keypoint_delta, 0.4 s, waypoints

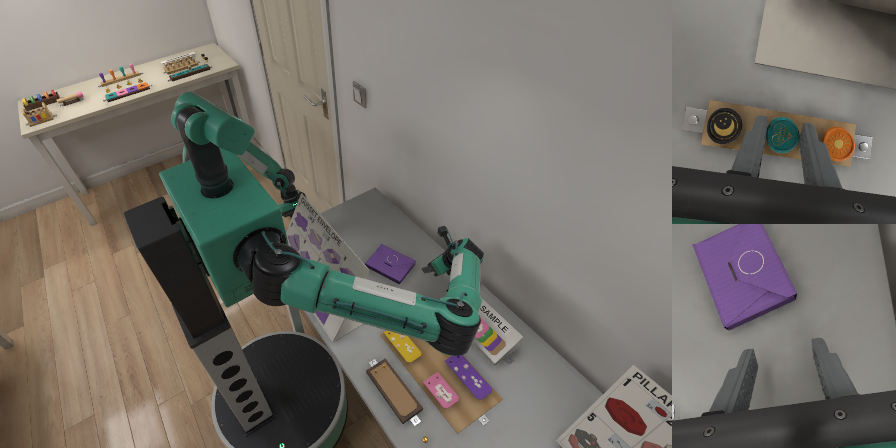R 236 1132 897, -35 81 47, 80 0 60, 50. L -231 1201 1177, 25 88 -40, -85 0 -52, 30. Base. Camera 1234, -6 71 70, 100 8 0

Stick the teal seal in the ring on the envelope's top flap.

L500493500503499503496499498 B500500500
